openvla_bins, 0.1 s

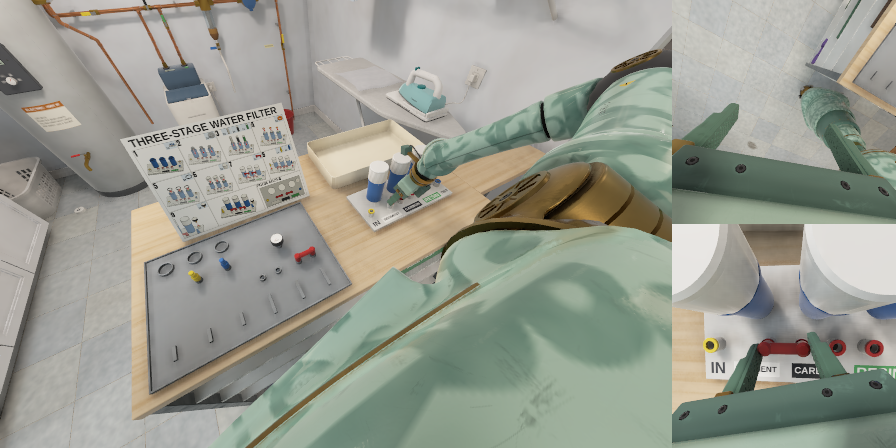R 202 -90 732, -24 35 91, 74 -53 40, 58. L -527 303 72, 0 61 79, 73 -54 42, 110. Base. Head -43 52. Camera 576, 0 -61 -79

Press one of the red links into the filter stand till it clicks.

129 127 126 128 128 128 115 128 128 128 128 128 128 255 128 128 128 128 128
